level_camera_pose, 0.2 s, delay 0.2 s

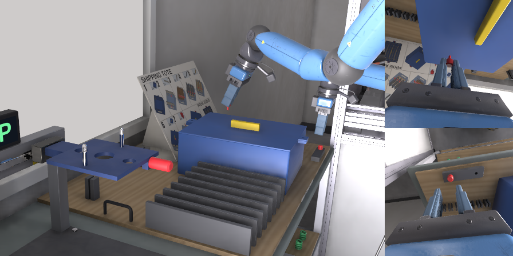R 462 452 1482, -7 100 3, -40 0 -92, 32. L 125 336 1385, -35 92 15, -40 0 -92, 15. Base. Camera 549, 1 30 95, 100 -3 0
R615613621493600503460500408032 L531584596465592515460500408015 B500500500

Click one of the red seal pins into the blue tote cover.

R617619618500600500460500408032 L505586594464592515460500408000
